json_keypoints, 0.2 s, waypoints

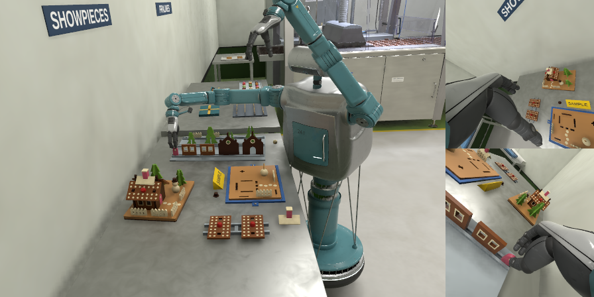R 593 -479 74, 0 0 -100, 75 67 0, 16, tips 15 31 124, 21 62 125, 4 63 125. L 496 9 525, 6 0 -100, -100 0 -6, 96, tips 15 12 123, 21 -106 124, 4 -106 125. Base. Camera 1441 892 711, -59 -71 -39, -75 66 -6
{"right": {"points": [593.4, -479.3, 193.8, 580.0, -491.3, 73.8, 607.0, -467.1, 73.9], "thumb": [15.4, 31.1, 124.2], "index": [21.3, 62.1, 125.1], "middle": [4.2, 62.8, 125.4]}, "left": {"points": [488.6, 9.3, 644.4, 438.0, 9.4, 521.1, 553.8, 9.4, 528.2], "thumb": [15.2, 12.0, 123.1], "index": [21.2, -105.7, 124.2], "middle": [4.1, -106.2, 125.3]}, "base": [0.0, 0.0, 0.000]}

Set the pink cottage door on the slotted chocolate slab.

{"right": {"points": [593.4, -479.3, 176.8, 580.0, -491.3, 56.8, 607.1, -467.1, 56.9], "thumb": [15.3, 31.2, 124.2], "index": [21.3, 62.3, 125.6], "middle": [4.2, 62.5, 125.2]}, "left": {"points": [488.7, 9.2, 644.4, 438.1, 9.3, 521.0, 553.9, 9.4, 528.1]}, "base": [0.0, 0.2, 0.000]}
